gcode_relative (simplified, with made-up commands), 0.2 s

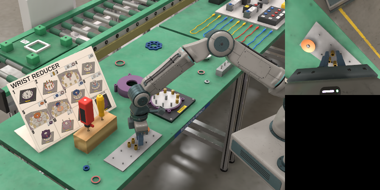R 352 536 30, 0 -1 -100, -94 34 0, 24. Base. Camera -707 1140 1152, 70 -41 -59, -51 -86 0

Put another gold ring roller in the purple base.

G91 G1 X0.0 Y0.1 Z-0.1 A0.0 B0.0 C0.0 S0.0
